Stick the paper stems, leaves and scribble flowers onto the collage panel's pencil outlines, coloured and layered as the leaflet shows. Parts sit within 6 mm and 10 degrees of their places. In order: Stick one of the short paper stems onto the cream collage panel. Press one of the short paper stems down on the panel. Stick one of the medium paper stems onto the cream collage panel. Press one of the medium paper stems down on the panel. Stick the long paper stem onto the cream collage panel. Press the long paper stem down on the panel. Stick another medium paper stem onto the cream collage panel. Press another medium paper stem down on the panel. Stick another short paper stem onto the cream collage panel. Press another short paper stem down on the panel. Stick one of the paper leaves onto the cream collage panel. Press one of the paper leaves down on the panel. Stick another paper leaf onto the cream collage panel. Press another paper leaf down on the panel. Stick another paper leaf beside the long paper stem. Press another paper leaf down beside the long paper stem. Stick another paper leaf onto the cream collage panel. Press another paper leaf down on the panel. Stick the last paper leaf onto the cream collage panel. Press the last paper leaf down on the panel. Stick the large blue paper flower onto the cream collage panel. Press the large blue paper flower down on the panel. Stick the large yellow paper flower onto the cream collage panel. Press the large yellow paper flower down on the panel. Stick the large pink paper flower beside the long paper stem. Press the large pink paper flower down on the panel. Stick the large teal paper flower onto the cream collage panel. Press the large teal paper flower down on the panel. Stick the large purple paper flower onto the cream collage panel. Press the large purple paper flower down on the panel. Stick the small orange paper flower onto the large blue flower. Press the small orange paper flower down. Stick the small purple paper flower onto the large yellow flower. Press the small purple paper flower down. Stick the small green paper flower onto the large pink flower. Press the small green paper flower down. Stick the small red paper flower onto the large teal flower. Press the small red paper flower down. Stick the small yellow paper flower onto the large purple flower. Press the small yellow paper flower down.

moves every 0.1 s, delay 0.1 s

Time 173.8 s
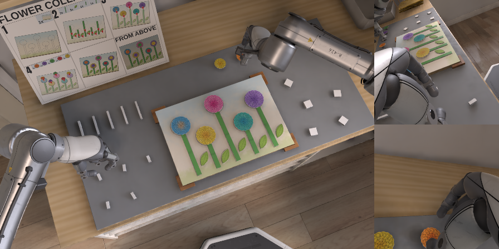C571 R542756394472596505517500599020t515525622i517576624m507547580r489544571e632705329 L444732295512596474409500459009t517467622i518431624m507453580r489457571e405685214

R501509498
R501512498
R501512499
R501509499
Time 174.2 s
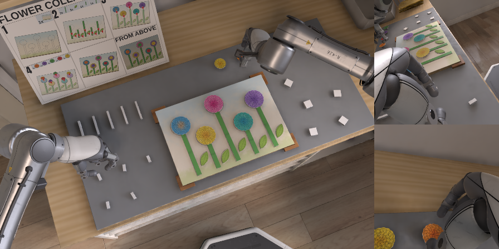C571 R542759394472596505517500599021t515525622i517577623m507547580r489544572e632707329 L444732295512596474409500459009t517467622i518431624m507453580r489457571e405685214

R501505499
hold
R501500499
hold
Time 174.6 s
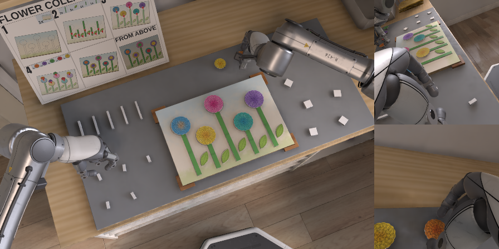C571 R542762394472596505517500599021t515525622i517577623m507547580r489544572e632708329 L444732295512596474409500459009t517467622i518431624m507453580r489457571e405685214

hold
Rt500503500i500497500
Rt501505500i501495500
Rt501505500
Rt501505500i501495500
Rt500499500i500495500
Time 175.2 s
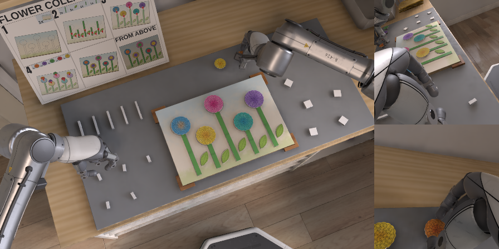C571 R542762393472596505517500599015t516528622i518572623m507547580r489544572e632708329 L444732295512596474409500459009t517467622i518431624m507453580r489457571e405685214

Rt500499500i500495500
Rt500503499i500498499m500500499r500500499
R501500499t501505499m500500497r500500497
R501498499m500500496
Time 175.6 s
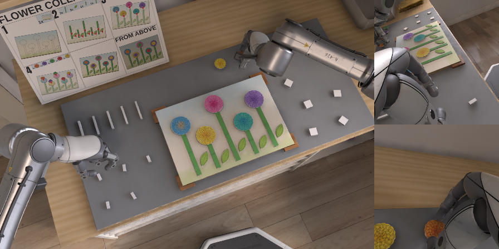C571 R542762394472596505517500599014t516528622i518570624m507547580r489544571e632708329 L444732295512596474409500459009t517467622i518431624m507453580r489457571e405685214

R501495499r500500497
R501493499m500500497r500500497
R501495499t500503499i500497499m500500497
hold
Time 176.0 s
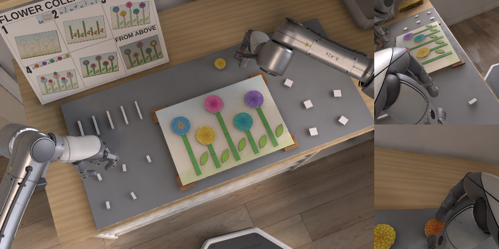C571 R542761393472596505517500599014t516529622i518572624m507547576r489544567e632707329 L444732295512596474409500459009t517467622i518431624m507453580r489457571e405685214

Rr500501499
hold
R501495499
R500488498
R494482491
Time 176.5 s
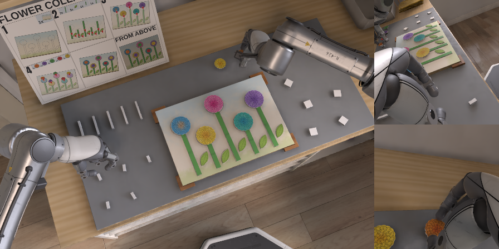C571 R542760393472596505517500599014t516529622i518572624m507547574r489545566e632707329 L444732295512596474409500459009t517467622i518431624m507453580r489457571e405685214

R485480480m500500501
R477485470t500502500r500500501
R472490464t500502500
R470496461
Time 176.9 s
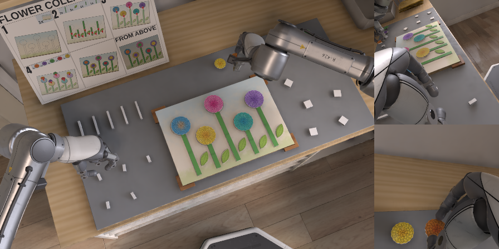C571 R535753385472596505517500599014t516529622i518572624m507547575r489545566e630703330 L444732295512596474409500459009t517467622i518431624m507453580r489457571e405685214

R469498460t500502499
R469500460t500502499m500500501
R469500460t500502499
R469499461t500502499
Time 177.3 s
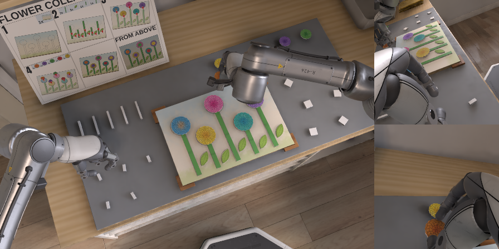C571 R522753369472596505517500598014t516529622i518571624m507547575r489545567e620701331 L444732295512596474409500459009t517467622i518431624m507453580r489457571e405685214

R469499461
R469499461
R469499460
R469500460
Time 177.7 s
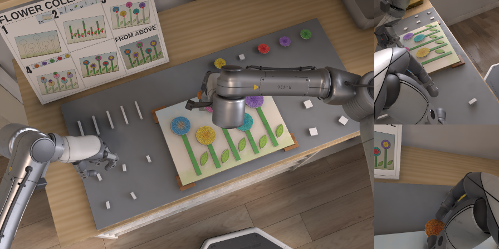C571 R508753354472596505517500598014t516529622i518571624m507547576r489545567e607701331 L444732295512596474409500459009t517467622i518431624m507453580r489457571e405685214

R469502460e462504494
R473506465e464509494
R479510472
R487512482
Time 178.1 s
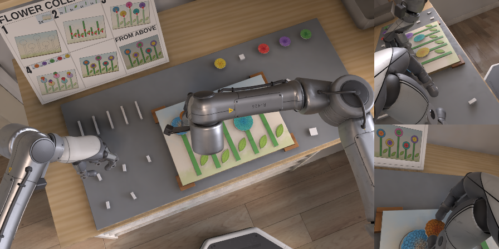C571 R496754339472596505517500598014t516529622i518571624m507547576r489545567e592702329 L444732295512596474409500459009t517467622i518431624m507453580r489457571e405685215

R494513490
R499510497
R501506499
R501503499
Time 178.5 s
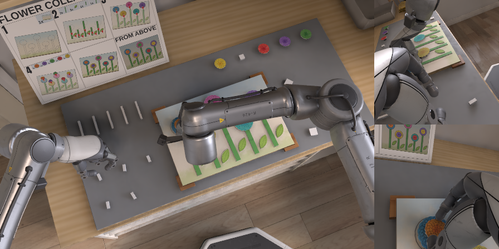C571 R493759335472596505517500599014t516529622i518571624m507547576r489545567e587705328 L444732295512596474409500459009t517467622i518431624m507453580r489457571e405685215

hold
hold
R501499499
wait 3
Ri500499500
Rt500501500
Rt500499500i500501500
hold
Rt500498500i500502500
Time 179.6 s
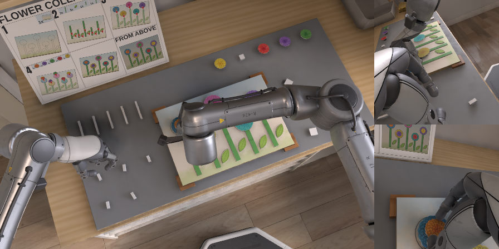C571 R493760335472596505517500599014t516529622i518572623m507547576r489545567e587705328 L444732295512596474409500459009t517467622i518431624m507453580r489457571e405685215

Rt500497500
Rt499497500i499503500
Ri500503500m500500502r500499502
Rm500500503r500499503
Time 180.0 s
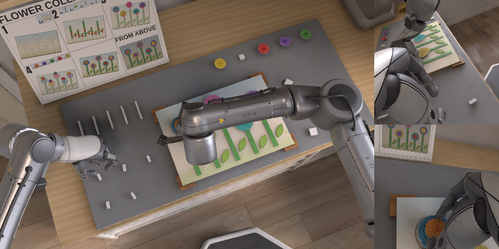C571 R493760335472596505517500599018t516526622i517575624m507547576r489545567e587705328 L444732295512596474409500459009t517467622i518431624m507453580r489457571e405685215

Rt500499500i500501500m500500503r500499503
R501498500m500500503r500500503
R501495499
R502493503
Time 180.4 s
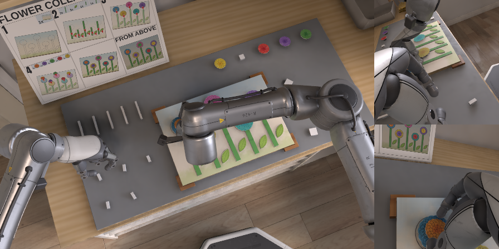C571 R493759335472596505517500599020t516525622i517576624m507547579r489543571e587705328 L444732295512596474409500459009t517467622i518431624m507453580r489457571e405685215

R502495512
R503499517
R503503511
R502505504
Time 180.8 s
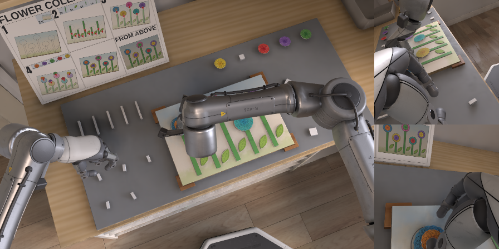C571 R494758340472596505517500599020t516525622i517576624m507547580r489544571e589704328 L444732295512596474409500459009t517467622i518431624m507453580r489457571e405685215

R501504499
R501504499t500500501
hold
hold
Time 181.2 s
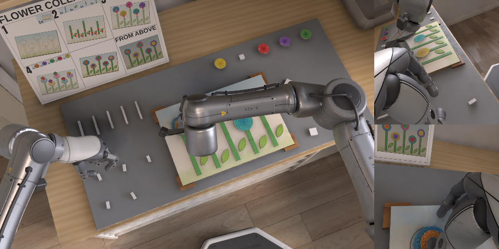C571 R494759340472596505517500599019t516526621i517576624m507547580r489544571e589705328 L445732295512596474409500459009t517467622i518431624m507453580r489457571e405684215

R501498500t500499502
R502492501t500498503
R509485506
R518480512t500499500
R529483521t500501499
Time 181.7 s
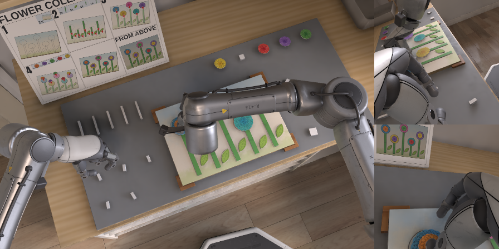C571 R495757341472596505517500599021t515524623i517576624m507547580r489544571e590703329 L444732295512596474409500459009t517467622i518431624m507453580r489457571e405685215

R537489528
R542495532e542502506
R544498534
R545499535
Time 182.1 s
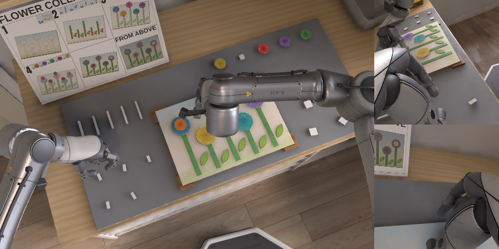C571 R508752352472596505517500599020t515525622i517576624m507547580r489544571e605700331 L445732295512596474409500459009t517467622i518431624m507453580r489457571e405684215

R545500535
R545499535
R545499535
R546499535
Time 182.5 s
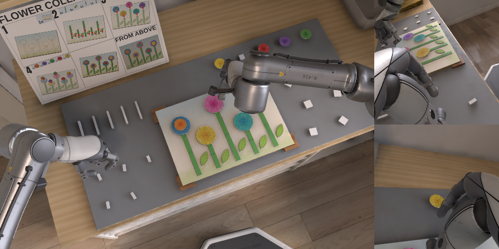C571 R526752366472596505517500599020t515525622i517576624m507547580r489544571e623700331 L444732295512596474409500459009t517467622i518431624m507453580r489457571e405684214

R546499535
R545499535
R545499535
R545498535e526505492
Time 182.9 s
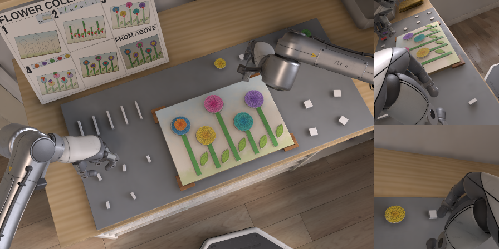C571 R545752381472596505517500599020t515525622i517576624m507547580r489544571e639700328 L445732295512596474409500459009t517467622i518431624m507453580r489457571e405684214

R545499535e525508491
R545500535e521506492
R544499534e517503494
R541503530
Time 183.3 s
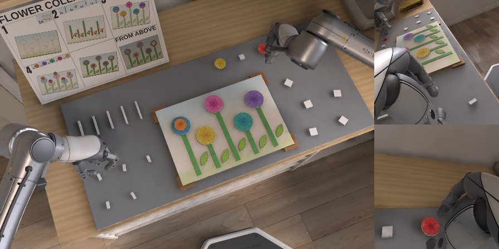C571 R563752395472596504517500599020t515525622i517576624m507547580r489544571e649702324 L444732295512596474409500459009t517467622i518431624m507453580r489457571e405684214

R534504526 L501499499
R523509517
R513509509
R505506502
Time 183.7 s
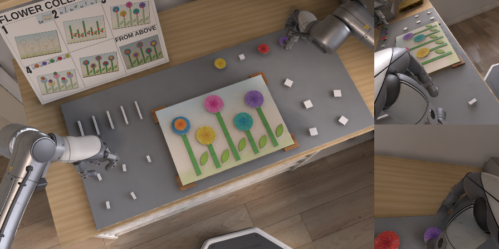C571 R577754406472596504517500599020t515525622i517576624m507547580r489544571e654704322 L445732295512596474409500459009t517467622i518431624m507453580r489457571e405684214

hold
hold
hold
R500504499
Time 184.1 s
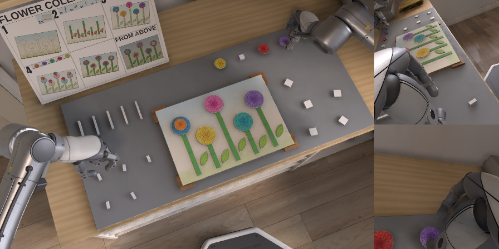C571 R578756407472596505517500599020t515525622i517576624m507547580r489544571e654704322 L445732295512596474409500459009t517467622i518431624m507453580r489457571e405684214

R500509499
R500512499
R500511499
R500509499
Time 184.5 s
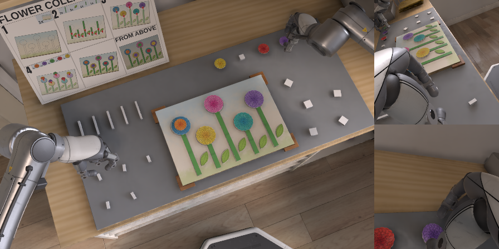C571 R577759407472596505517500599020t515525622i517576624m507547580r489544571e654706322 L445732295512596474409500459009t517467622i518431624m507453580r489457571e405684214

R500506499
hold
hold
hold
